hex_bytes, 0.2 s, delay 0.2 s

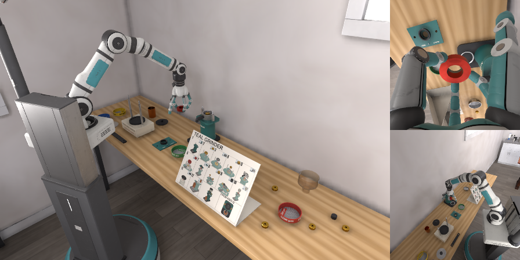R -116 739 1538, -1 100 0, 89 1 -46, 54, tips 0 -35 146, 97 -32 142, 21 28 147, -20 28 146, -89 -29 145. Base. Camera 983, -2 51 86, 100 4 0

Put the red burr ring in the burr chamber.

8A79CA75F7FC7E363BC05800800800800800800800800800800800800800800800800800800
